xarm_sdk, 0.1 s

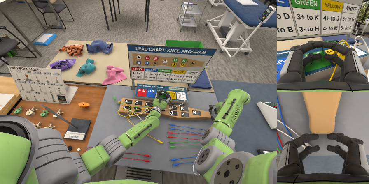R 486 -502 787, 0 0 -100, 100 1 0, 19, tips 18 -17 131, 18 17 131, -18 18 130, -18 -17 130. L 598 -138 872, 94 -35 0, -35 -94 0, 0, tips 18 6 130, 18 -5 131, -18 -10 129, -18 10 130. Base. Camera 107 3 1549, 57 7 -82, 11 -99 0
right.set_servo_cartesian([485.5, -501.7, 786.8, -179.8, 0.0, 90.6])
right.set_gripper_position(125)
right.move_thumb(18.3, -17.1, 130.6)
right.move_index(18.4, 17.5, 130.8)
right.move_middle(-18.4, 17.8, 130.3)
right.move_ring(-18.4, -17.2, 130.2)
left.set_servo_cartesian([598.3, -138.0, 871.8, -126.5, -89.8, -73.7])
left.set_gripper_position(0)
left.move_thumb(17.9, 5.9, 130.1)
left.move_index(18.4, -4.8, 131.3)
left.move_middle(-18.4, -9.6, 129.4)
left.move_ring(-18.4, 10.1, 129.7)
base.move(0.0, 0.0, 0.0)

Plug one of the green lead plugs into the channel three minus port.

right.set_servo_cartesian([486.2, -508.3, 813.8, -179.9, 0.1, 91.1])
right.set_gripper_position(122)
right.move_thumb(18.8, -18.1, 130.6)
right.move_index(18.4, 17.2, 130.0)
right.move_ring(-18.4, -17.2, 130.3)
left.set_servo_cartesian([598.4, -136.4, 873.0, -136.1, -89.7, -63.9])
left.set_gripper_position(3)
left.move_thumb(18.2, -12.8, 115.4)
left.move_index(18.4, 22.2, 106.3)
left.move_middle(-18.4, 15.6, 109.4)
left.move_ring(-18.4, -15.7, 109.4)
